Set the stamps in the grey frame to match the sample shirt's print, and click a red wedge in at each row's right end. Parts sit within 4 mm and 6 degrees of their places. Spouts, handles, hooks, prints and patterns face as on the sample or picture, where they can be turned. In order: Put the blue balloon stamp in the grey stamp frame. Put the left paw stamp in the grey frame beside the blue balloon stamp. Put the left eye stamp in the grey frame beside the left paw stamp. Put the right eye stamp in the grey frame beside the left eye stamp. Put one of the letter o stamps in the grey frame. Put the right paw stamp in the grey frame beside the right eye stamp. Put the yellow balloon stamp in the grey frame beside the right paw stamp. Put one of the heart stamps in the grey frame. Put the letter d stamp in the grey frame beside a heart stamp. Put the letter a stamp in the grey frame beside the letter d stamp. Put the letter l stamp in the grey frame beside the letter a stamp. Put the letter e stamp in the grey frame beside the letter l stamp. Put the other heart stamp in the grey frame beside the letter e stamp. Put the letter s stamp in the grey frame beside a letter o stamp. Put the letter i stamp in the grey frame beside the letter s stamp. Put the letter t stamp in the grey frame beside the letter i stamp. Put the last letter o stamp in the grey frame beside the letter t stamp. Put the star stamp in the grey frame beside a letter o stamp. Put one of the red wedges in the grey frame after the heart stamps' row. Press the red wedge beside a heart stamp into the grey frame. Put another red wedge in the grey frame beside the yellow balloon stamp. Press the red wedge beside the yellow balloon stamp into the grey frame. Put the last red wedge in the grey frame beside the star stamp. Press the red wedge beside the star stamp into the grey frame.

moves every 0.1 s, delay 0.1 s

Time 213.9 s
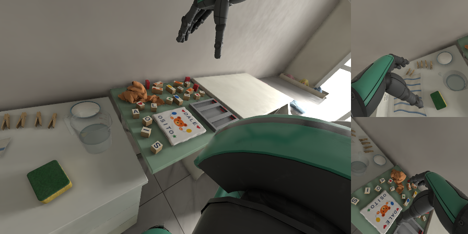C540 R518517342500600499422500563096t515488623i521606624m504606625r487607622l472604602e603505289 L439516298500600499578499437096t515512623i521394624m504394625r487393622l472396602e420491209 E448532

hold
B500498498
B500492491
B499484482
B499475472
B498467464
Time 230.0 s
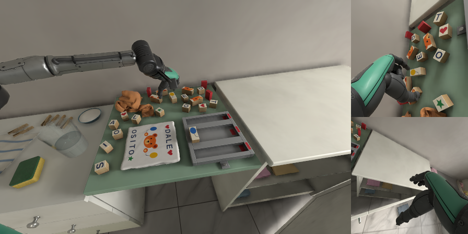C544 R612516258499600500524500597096t515488623i521606624m504606625r487607622l472604602e601504159 L484577370476593527425500434044t515493624i515413625m507456574r490460566l479461559e408519294 E515528

L477507543508524505500
L484513531506516503500
L492514516503509501500
L497511506
L500505501
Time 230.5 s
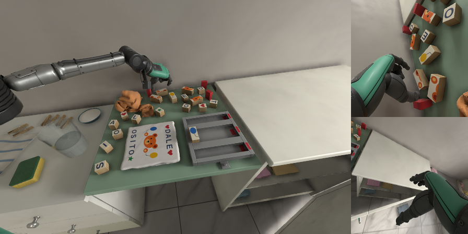C544 R612516258499600500524500597096t515488623i521606624m504606625r487607622l472604602e601504159 L476581387481589542408500460044t515493624i515413625m507456574r490460566l479461560e408525295 E515528

hold
hold
hold
L500507500t500494500i500505500
L499513500
L499515499e501502501
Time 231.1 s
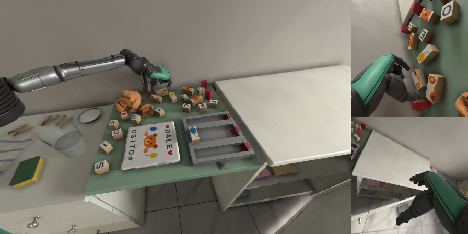C544 R612516258499600500524500597096t515488623i521606624m504606625r487607622l472604602e600504159 L476585387482589542408500460038t515489624i515417625m507456574r490460566l479461560e408527295 E515528

L500510500t500496500i500505500
L501505500t500497500i500505500
Lt500501500i500505500
Lt500497500i500503500r500500499
L499499499t501491499i501508499m500500498r500500497l500499498
L499493499t501484498i501512498m500500497l501500497
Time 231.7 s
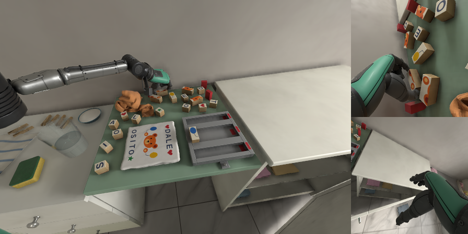C544 R612516258499600500524500597096t515488623i521606624m504606625r487607622l472604602e600504159 L476587387482589542408500460035t514488624i515421626m507456574r490460566l479461560e409527296 E515528

L501485498500499500500i501513498r500500497l501499497
L506471490500495500500t501484498i501515498m500500497r500500497l501499497
L513464479500489500500m500500497r500500497
L523470463500481500500m500500497r500500497l500500498e500485498
L530484452500474500500m500500497r500500497l500500498e507489502
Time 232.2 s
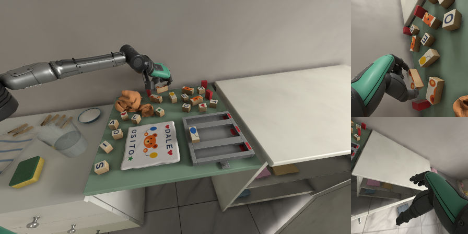C544 R612515258499600500524500597096t515488623i521606624m504606625r487607622l472604602e601504159 L479576381477589540413500451033t515486624i515421625m507456569r490460561l479460555e407521294 E515528

L535494444500469500500
L537497442500467500500m500500497r500499497l500499498
L538499440500467500500
L537500439499467500500m500500497l500499498e552486516
L537501439499467501500e561486514
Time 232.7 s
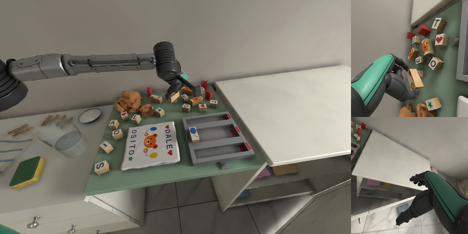C544 R612516258499600500524500597096t515488623i521606624m504606625r487607622l472604602e601504159 L494573356462589526445500417033t515486624i515421625m507456565r490459558l478459553e417518298 E515528

L536501439499467501500m500499498r500499499l500499499e568488510
L536500441499467501500e569489504
L533500444499469501500e567484496
L526503455499476501500r499499499e555482491
L518506468499483501500e541486490
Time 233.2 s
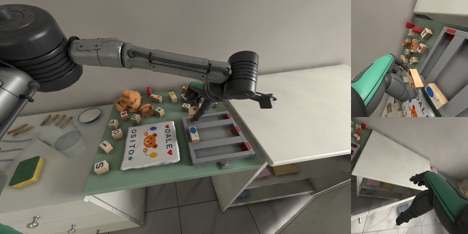C544 R612515258499600500524500597096t515488623i521606624m504606625r487607622l472604602e600504159 L510573326454589502497500400033t515486624i515421625m507455563r490458556l478458551e448511301 E515528

L509509483499490500500e522494494
L504509493
hold
hold
hold
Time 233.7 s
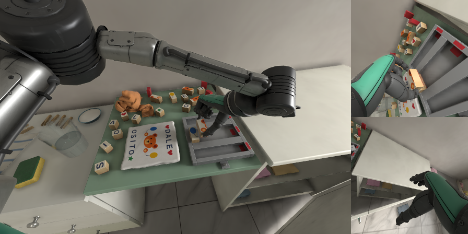C544 R612516258499600500524500597096t515488623i521606624m504606625r487607622l472604602e601504159 L515577317454588494513500401033t515486624i515421625m507455563r490458556l478458551e459508299 E515528

hold
hold
L500506501499500500500
L500511501499500501500
L500513501
L500511500
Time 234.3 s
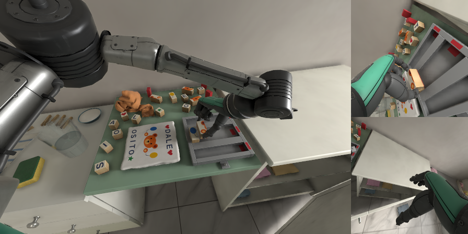C544 R612516258499600500524500597096t515488623i521606624m504606625r487607622l472604602e601504159 L515580318453588493513499401033t515486624i515421625m507455563r490458556l478458551e460510300 E515528

L500510500
L499508500
L499507500
L498506500
L498504499
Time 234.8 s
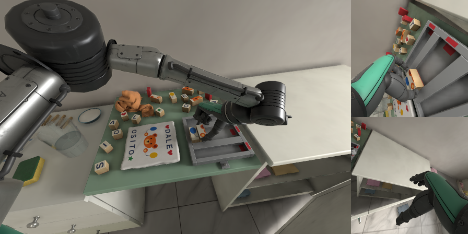C544 R612516258499600500524500597096t515488623i521606624m504606625r487607622l472604602e601504159 L515584318453588493513499401033t515486624i515421625m507455563r490458556l478458551e460512300 E515528

L497502499
hold
L499500500
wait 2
L500500500t500492499i501507499
Lt501500500i500501500
Lt500501500i500499500
Lt500502500i500499500
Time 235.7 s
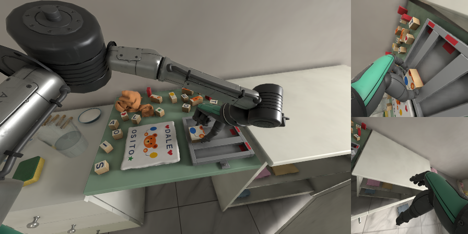C544 R612516258499600500524500597096t515488623i521606624m504606625r487607622l472604602e601504159 L514585318453588493513499401035t515487624i515420625m507455563r490458556l478458551e460512300 E515528

Lt500502500i500498500
L500498500t500503500i500497500
L500491500t500505500i500494500m500501504r500500503l501502502
L500484503500499499500t500504500m500501506r500501504l500501503
L498480513501495495500r500502507l501502506
L495481527502490491500m500500506l500501503
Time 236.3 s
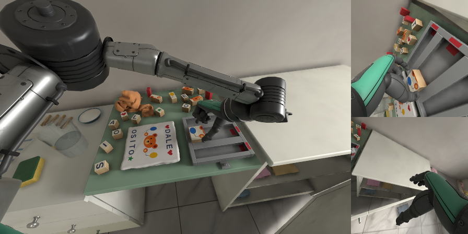C544 R612516258499600500524500597096t515488623i521606624m504606625r487607622l472604602e600504159 L514581318454588493514499401043t515493624i515414625m507456567r490458559l478459553e459511300 E515528

L493487546504483485500m500500506r500500504e481499503
L491494561506477480500r500500502l500500502e481504504
L489498570509473478500r500500502e484510505
L489498572512472477500r500500502e488513505
L490500571514473478500r500500502l501500502e495514504
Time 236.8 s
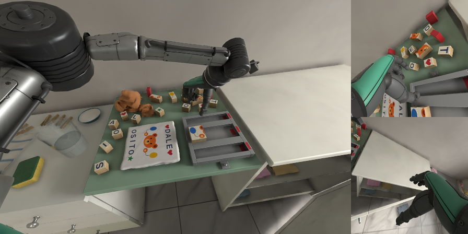C544 R612515258499600500524500597096t515488623i521606624m504606625r487607622l472604602e601504159 L512577348489599492552499414044t515494624i515413625m507456574r490459565l478460558e450513302 E515528

L490500571516473480500e503515503
L491500569518473482500e511516502
L493502564519474484500l500501501e519518501
L495506552517479488500
L497510537513485492500
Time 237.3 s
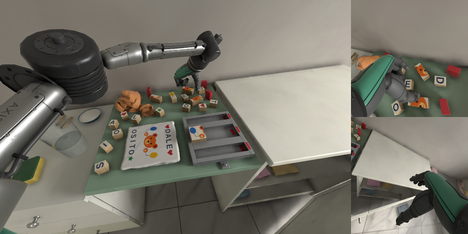C544 R612516258499600500524500597096t515488623i521606624m504606625r487607622l472604602e601504159 L508578382515596521583499444044t515494624i515413625m507456574r490459566l478461560e456522303 E515528

L498512520508491496500
L500511508
L501507501
hold
hold
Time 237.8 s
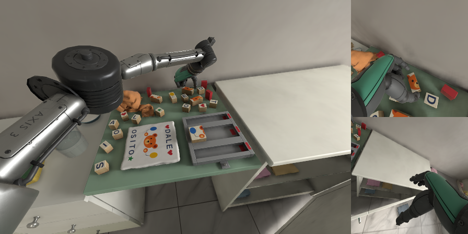C544 R612516258499600500524500597096t515488623i521606624m504606625r487607622l472604602e601504159 L508582387517594529587500451044t515494624i515413625m507456574r490459566l478461560e460526303 E515528

L500499500
hold
L500503500t500494500i500506500
L501509500
L501512500
L500511500t500496500i500505500
L500508500t500496500i500505500
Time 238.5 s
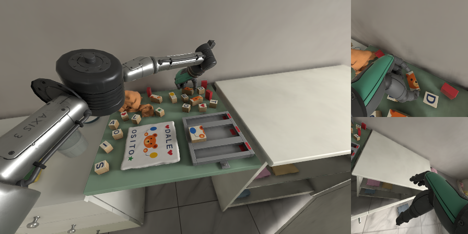C544 R612516258499600500524500597096t515488623i521606624m504606625r487607622l472604602e601504159 L508585388517594529587500451036t515488624i515419625m507456574r490459566l478461560e461528303 E515528

Lt500501500i500501500
Lt501495500i501505500r500500499l501500499
Lt500489499i501510499m500500497r500500497l501500497
L500496498500501499500t501485499i502514499
L501490494500502499500i501514498m500500497r500500497
L502478484500506500500t501485498i501516498m500500497r500500497l501499497e479479502
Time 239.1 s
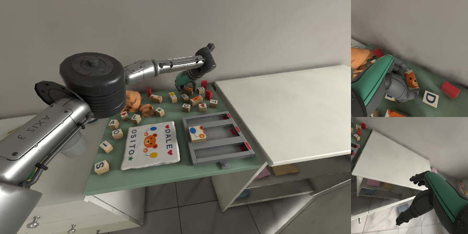C544 R612516258499600500524500597096t515488623i521606624m504606625r487607622l472604602e600504159 L508587387517594529587500451033t515487624i515421625m507456572r490460564l479461558e460528303 E515528

L506467469500512500500m500500497e466469501
L507465454500518500500m500500497r500500497e455465499
L509476441500523500500m500500497r500500497l500500498
L510488435500525500500
L511496432499526500500m500500497r500499497l500500498
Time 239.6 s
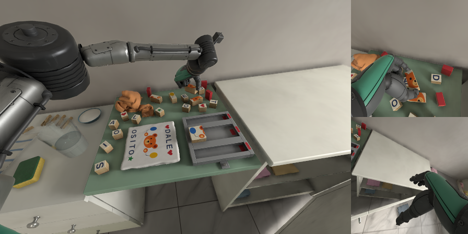C544 R612516258499600500524500597096t515488623i521606624m504606625r487607622l472604602e601504159 L511574370523594525574500432033t515486624i514421625m507456568r490460560l479460554e443516303 E515528

L512499432499527500500e467490493
L512500432499527500500m500500497r500499498l500499498e473492493
L512500433499526500500e477492493
L511499436499525500500e483495495
L510501445499522500500m500499499r500499499l500499499e487497495
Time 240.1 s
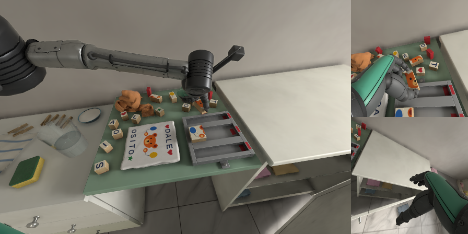C544 R612516258499600500524500597096t515488623i521606624m504606625r487607622l472604602e601504159 L518573333533594511533499406033t515486624i514421625m507456563r490459557l478459551e426510299 E515528

L507506459499517501500
L505506476500510500500
L502509488499505500500
L501508496
hold
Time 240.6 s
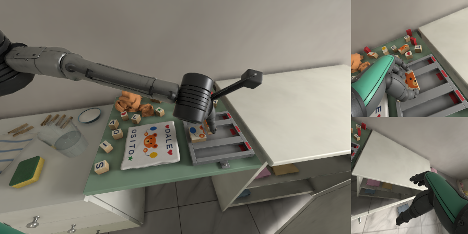C544 R612515258499600500524500597096t515488623i521606624m504606625r487607622l472604602e601504159 L520576318534594504513499401033t515486624i514421625m507455563r490458556l478459551e424512299 E515528

hold
hold
L499505500502500500500
L499510500504500501500
L500513499504500501500
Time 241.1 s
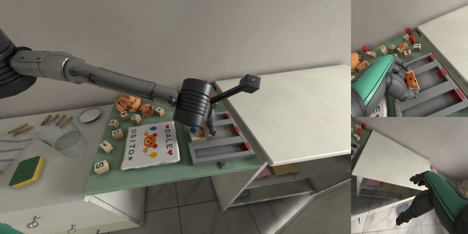C544 R612515258499600500524500597096t515488623i521606624m504606625r487607622l472604602e601504159 L520579318534594505513501401033t515486624i514421625m507455563r490458556l478459551e425513299 E515528

L501511500
L500510500
L499508500e501502501
L499507499e502499500
L499505500
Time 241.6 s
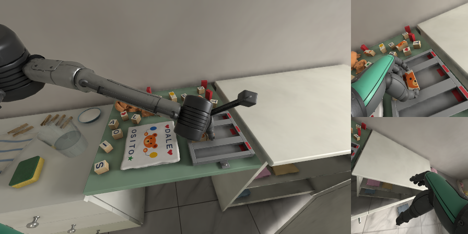C544 R612515258499600500524500597096t515488623i521606624m504606625r487607622l472604602e601504159 L520583318533594507513503401033t515487624i514422625m507455563r490458556l478459551e426514300 E515528

L498503500
L497503500
hold
Lt499485498i502515498r499499500
hold
hold
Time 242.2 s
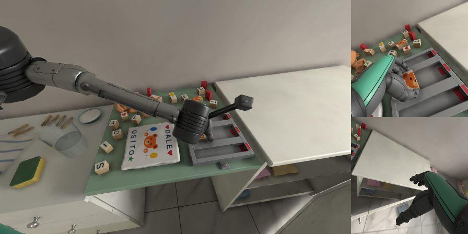C544 R612516258499600500524500597096t515488623i521606624m504606625r487607622l472604602e601504159 L520585318533594507513503401033t516486624i515422625m507455563r490458556l478459551e426515301 E515528

L500500500t500492499i501508499
Lt501500500i499500500r501501500
L501500500t500501500i499499500
Lt500502500i500498500
Lt500502500i500498500
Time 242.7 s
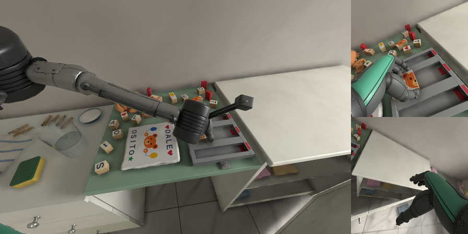C544 R612516258499600500524500597096t515488623i521606624m504606625r487607622l472604602e601504159 L520585318533594507513503401036t516488624i514420625m507455563r491458556l478459551e426515300 E515528

L500498500t500503500i500498500
L500493500t500505500i500494500m500501504r499500503l501502502
L500486501500501500500m500501506r499501504l500502505
L499480507500506502500r500503505l500501504
L498479517500512503500t499501500m500500506r500501506l500501506
L498485531499521506500m500500506
